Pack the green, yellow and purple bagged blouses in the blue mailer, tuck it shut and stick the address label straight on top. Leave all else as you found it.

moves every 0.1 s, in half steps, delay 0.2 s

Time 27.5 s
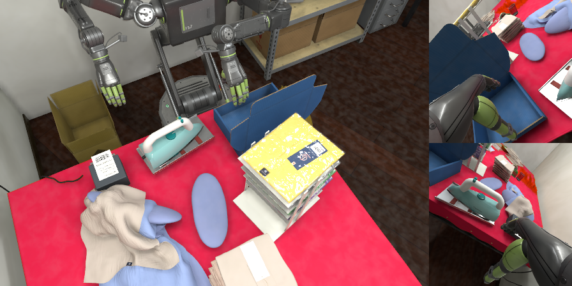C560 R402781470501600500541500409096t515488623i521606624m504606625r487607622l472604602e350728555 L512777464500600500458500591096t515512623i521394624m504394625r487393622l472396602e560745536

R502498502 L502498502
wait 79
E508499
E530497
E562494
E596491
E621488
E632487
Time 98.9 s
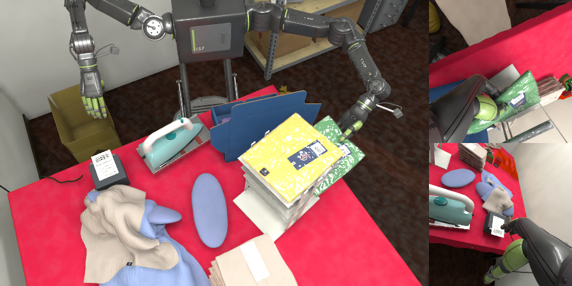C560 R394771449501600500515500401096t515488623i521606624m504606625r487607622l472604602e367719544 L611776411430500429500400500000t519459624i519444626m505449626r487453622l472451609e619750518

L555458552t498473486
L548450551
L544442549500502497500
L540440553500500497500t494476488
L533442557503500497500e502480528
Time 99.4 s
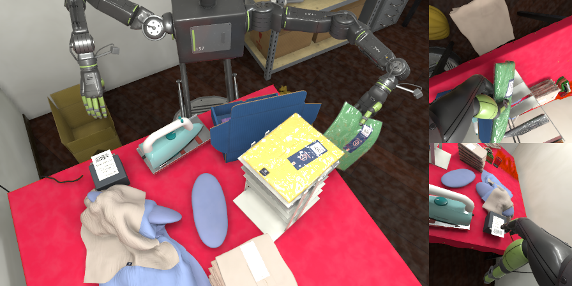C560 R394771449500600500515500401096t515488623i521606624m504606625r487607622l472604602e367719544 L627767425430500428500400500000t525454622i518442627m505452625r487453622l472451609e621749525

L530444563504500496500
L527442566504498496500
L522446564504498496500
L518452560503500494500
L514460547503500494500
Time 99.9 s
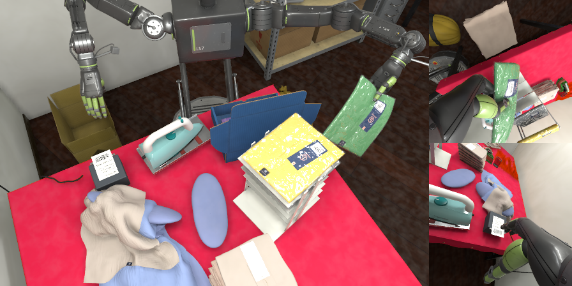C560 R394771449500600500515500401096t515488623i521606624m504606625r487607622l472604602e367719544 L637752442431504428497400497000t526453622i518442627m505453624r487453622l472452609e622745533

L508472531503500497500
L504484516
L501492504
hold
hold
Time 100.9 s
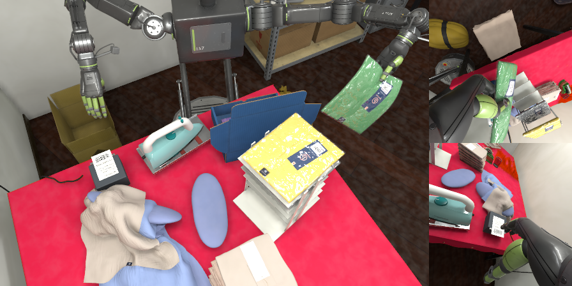C560 R394771449500600500515500401096t515488623i521606624m504606625r487607622l472604602e367719544 L640743453431509428494400494000t526453622i518442627m505454624r487453622l472452609e623743537

L497498497
L496498496
hold
hold
hold
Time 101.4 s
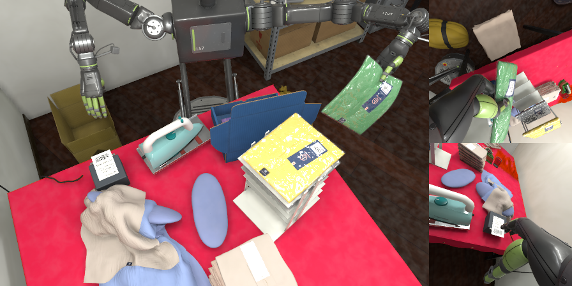C560 R394771449500600500515500401096t515488623i521606624m504606625r487607622l472604602e367719544 L640743453431509428494400494000t526453622i518442627m505454624r487453622l472452609e623743537

Lt492479489
hold
Lt491481490
Lm500503499
hold
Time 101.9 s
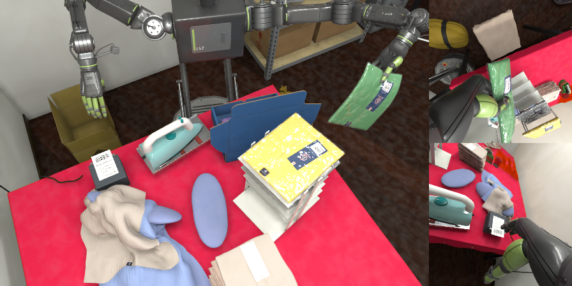C560 R394771449500600500515500401096t515488623i521606624m504606625r487607622l472604602e367719544 L640743453431509428494400494000t529449620i518441627m505457622r487453622l472452609e623743536

hold
hold
hold
hold
hold
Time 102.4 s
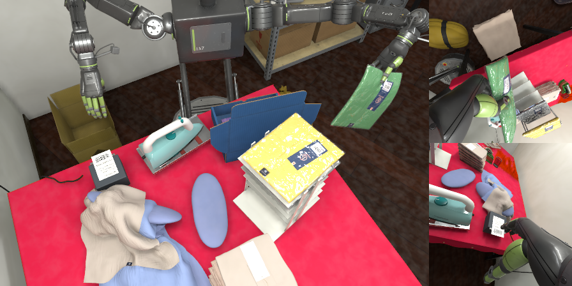C560 R394771449500600500515500401096t515488623i521606624m504606625r487607622l472604602e367719544 L640743453431509428494400494000t530449620i518441627m505458622r487453622l472452609e623743536

hold
hold
L497496503
L493496513
L487494527
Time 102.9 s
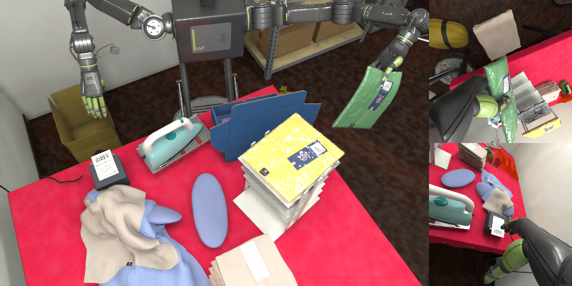C560 R394771449500600500515500401096t515488623i521606624m504606625r487607622l472604602e367719544 L640743453431509428494400494000t530448620i518441627m505459622r487453622l472452609e623743536

L476492550500498497500
L467490570
L460488585501498499500
L455488592501498499500
L452488592501498499500
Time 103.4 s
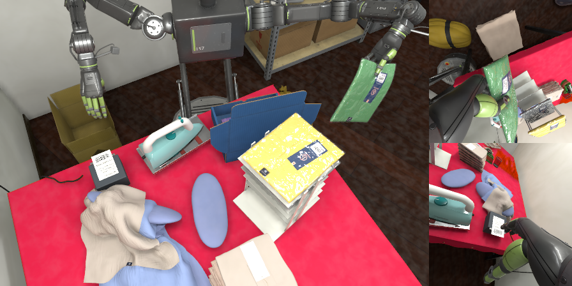C560 R394771449500600500515500401096t515488623i521606624m504606625r487607622l472604602e367719544 L635742463432510427493400493000t530448620i518441627m505459622r487453622l472452609e623749547

L451488588503498500500e489550546
L444488572504496499500e489546535
L434490549506492500500
L417490523507488502500
L405490502507484504500
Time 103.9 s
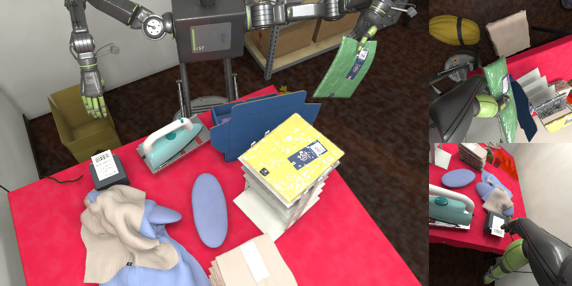C560 R394771449500600500515500401096t515488623i521606624m504606625r487607622l472604602e367719544 L622739486435512425492401491000t530448620i518441627m505459622r487453622l472452609e621762563

L398490486510482504500
L394490479511480506500
L393490478511478506500
L392492479511476506500
L392492479511474503500
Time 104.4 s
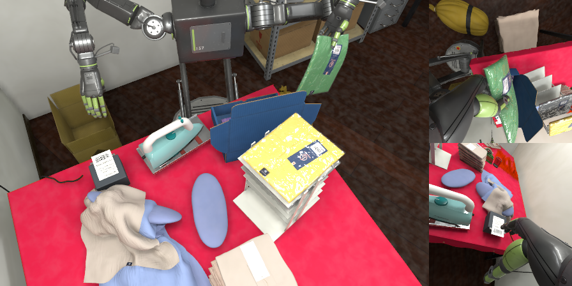C560 R393771449500600500515500401096t515488623i521606624m504606625r487607622l472604602e367719544 L598737487447516417497402482000t530448620i518441627m505459622r487453622l472452609e620764566

L393492480511472503500
L392492482514468503500
L393492483514466503500e499400407
L397492485516460502500e483378401
L403494488516456502500e461368399
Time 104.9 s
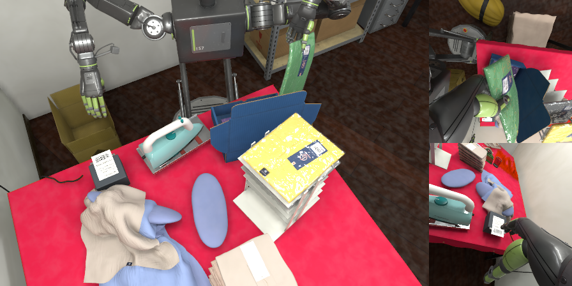C560 R393771449500600500515500401096t515488623i521606624m504606625r487607622l472604602e367719544 L570736483470525408507404472000t530448620i518441627m505459622r487453622l472452609e623749552

L414496488514452500500e441368407
L431498488511450497500
L448502486507450496500
L461510479503450494500
L466518464495454491500
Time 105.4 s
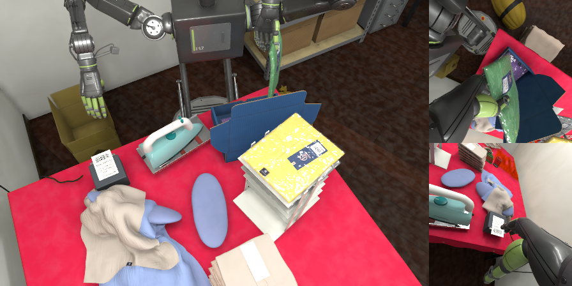C560 R393771449500600500515500401096t515488623i521606624m504606625r487607622l472604602e367719544 L546735479509538408520409464000t530448620i518441627m505459622r487453622l472452609e612716527

L462524451488460490500
L456528445483470491500
L453528445483480491500
L463520458486490494500e433476464
L475512474490496496500
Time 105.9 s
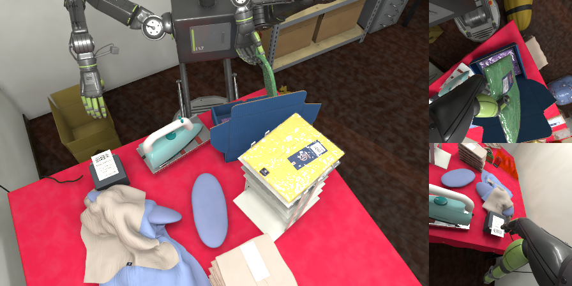C560 R393771449501600500515500401096t515488623i521606624m504606625r487607622l472604602e367719544 L536741469548531418525405479000t531448620i518441627m505459622r487453622l472452609e589698511

L490504490t489484491
hold
hold
hold
L501498499
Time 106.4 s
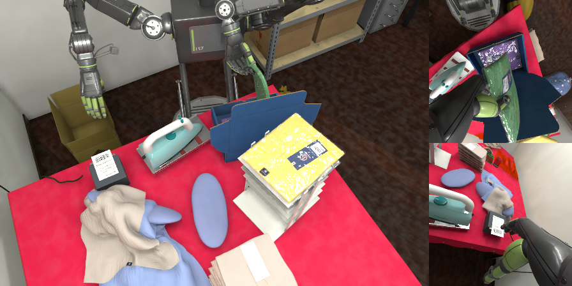C560 R393771449501600500515500401096t515488623i521606624m504606625r487607622l472604602e367719544 L530744463553523419522403487000t530448619i518441627m505459622r487453622l472452609e579694505

hold
L504498499
hold
L506500500
hold
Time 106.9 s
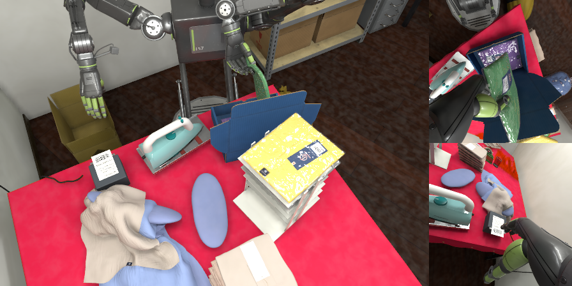C560 R393771449501600500515500401096t515488623i521606624m504606625r487607622l472604602e367719544 L530743463553523418522403487000t531447619i518441627m505459622r487453622l472452609e579694505

hold
hold
hold
hold
hold
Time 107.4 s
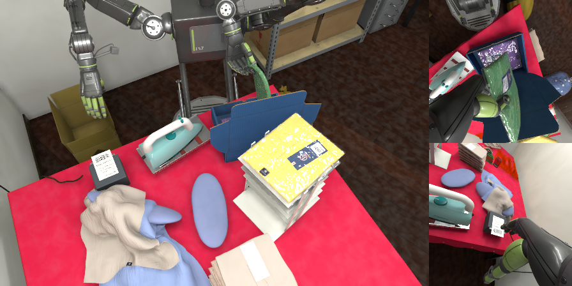C560 R393771449501600500515500401096t515488623i521606624m504606625r487607622l472604602e367719544 L530744463553523418522403487000t531447619i518441627m505459622r487453622l472452609e579695505

hold
hold
hold
hold
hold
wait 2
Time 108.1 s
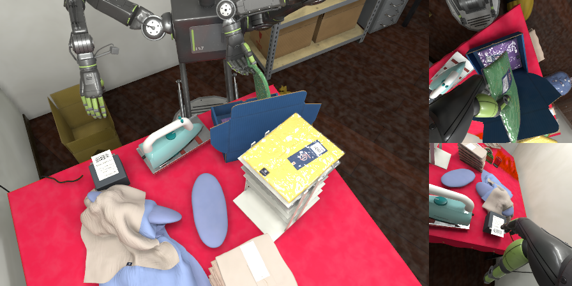C560 R393771449501600500515500401096t515488623i521606624m504606625r487607622l472604602e367719544 L530744463553523418522403487000t531447619i518441627m505459622r487453622l472452609e579695505

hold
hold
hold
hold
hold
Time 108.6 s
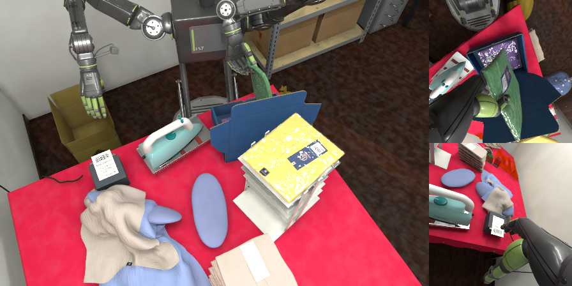C560 R393771449501600500515500401096t515488623i521606624m504606625r487607622l472604602e367719544 L530744463553523418522403487000t533447619i518443626m505460622r487453622l472452609e579695505

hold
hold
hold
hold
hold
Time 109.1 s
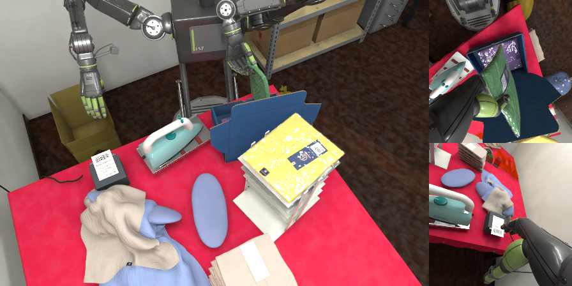C560 R393771449501600500515500401096t515488623i521606624m504606625r487607622l472604602e367719544 L530744463553523418522403487000t533447619i518443626m505460622r487453622l472452609e579695505

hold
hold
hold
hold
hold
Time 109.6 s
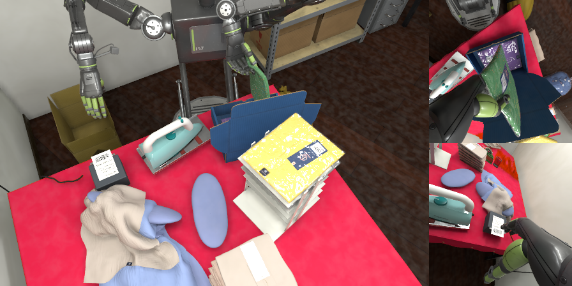C560 R393771449501600500515500401096t515488623i521606624m504606625r487607622l472604602e367719544 L530744463553523418522403487000t533447618i518443626m505460622r487453622l472452609e579695505

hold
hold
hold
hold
L506508500
L511518500501498501500
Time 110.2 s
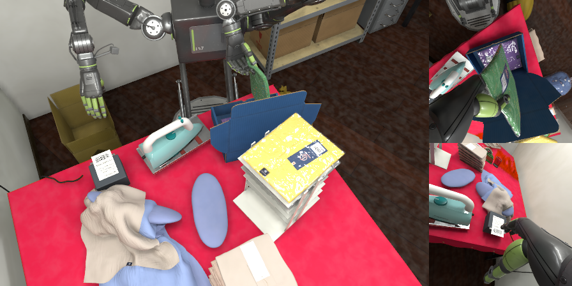C560 R393771449501600500515500401096t515488623i521606624m504606625r487607622l472604602e367719544 L530744463553523418522403487000t533447618i518443626m505460622r487453622l472452609e579695505

L520534500
L525548501501500504500
L527560499503500506500
L526566495503498506500
L519570493504496507500e509526478
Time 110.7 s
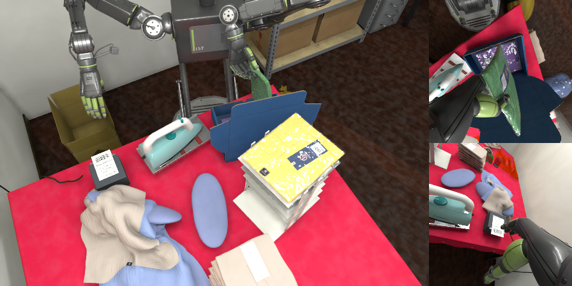C560 R393771449501600500515500401096t515488623i521606624m504606625r487607622l472604602e367719544 L534751463553525419523404486000t533447618i518443626m505460622r487453622l472452609e582698504

L510570490505494509500
L498566486505494509500
L486562480505494511500
L477558473507492516500
L468556470508492517500
